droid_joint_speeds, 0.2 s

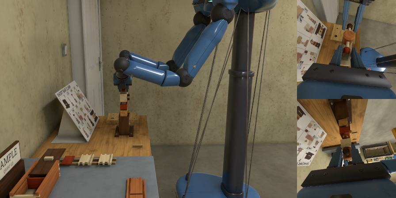R joints -10 27 84 43 -98 -68, 580 28 259, 0 68 -73, -100 0 0, 30. L joints 8 26 83 51 -108 99, 581 121 259, 1 -75 -66, -100 -1 -1, 30. Torso joints 725. Base. Camera 499 1584 540, -4 -97 -23, -100 4 0

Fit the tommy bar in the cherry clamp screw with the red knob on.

[0.06, -0.01, 0.01, 0.02, -0.04, -0.04, 0.68, 0.05, 0.01, -0.01, 0.01, -0.04, -0.03, 0.68, 0.000, 0.000, 0.000, 0.00]
